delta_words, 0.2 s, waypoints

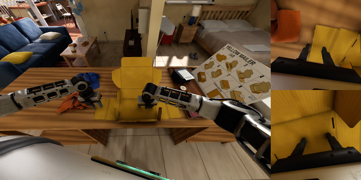R 69 531 307, 0 98 18, 100 0 2, 70. L -248 517 301, 9 100 0, 100 -9 1, 41. Base. Head 14 50. Camera 1347, 0 76 65, 100 0 0

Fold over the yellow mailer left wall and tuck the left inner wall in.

R right 1 down 11 tipaway 0 open 1 L right 1 down 17 tipaway 0 B499500500 E499499
